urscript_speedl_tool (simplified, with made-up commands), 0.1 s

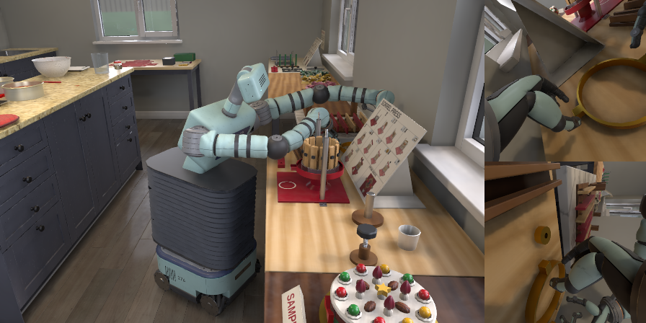R 422 586 1620, 66 74 -6, 8 1 100, 19, tips 13 17 104, 13 62 105, 5 36 62. L 582 586 1608, -17 98 2, 8 0 100, 20, tips 13 -16 105, 13 -62 105, 5 -37 63. Base. Camera 629, -1 39 92, 100 2 0

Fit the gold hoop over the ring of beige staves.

right: speedl(in_tool([0.015, 0.002, 0.019, 0.01, -0.02, 0.05]), a=5)
right: rq_move(193)
right: set_thumb([0.000, 0.011, 0.002])
right: set_index([0.000, 0.000, 0.000])
right: set_middle([0.000, 0.000, 0.000])
left: speedl(in_tool([-0.003, 0.001, 0.025, 0.00, 0.00, 0.00]), a=5)
left: rq_move(191)
left: set_thumb([0.000, 0.000, 0.000])
left: set_index([0.000, 0.000, 0.000])
left: set_middle([0.000, 0.000, 0.000])
set_base([0.000, 0.000, 0.00])
